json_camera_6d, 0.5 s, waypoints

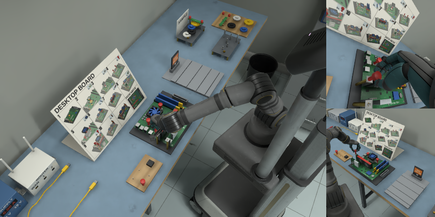R -26 91 1234, 0 60 80, -45 -71 54, 12, tips 5 28 103, 22 51 105, 5 53 105. Base. Camera 1157, 0 -61 -79
{"arm": {"position": [-0.026, 0.091, 1.234], "rotation": [-0.894, 0.355, -0.272, -0.448, -0.713, 0.539], "gripper": 0.012, "thumb": [0.005, 0.028, 0.103], "index": [0.022, 0.051, 0.105], "middle": [0.005, 0.053, 0.105]}, "base": [0.000, 0.000, 0.000]}

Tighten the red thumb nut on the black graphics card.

{"arm": {"position": [-0.025, 0.090, 1.234], "rotation": [-0.417, 0.723, -0.551, -0.909, -0.327, 0.258], "gripper": 0.025, "thumb": [0.009, 0.019, 0.104], "index": [0.021, 0.059, 0.105], "middle": [0.006, 0.059, 0.105]}, "base": [0.000, 0.000, 0.000]}
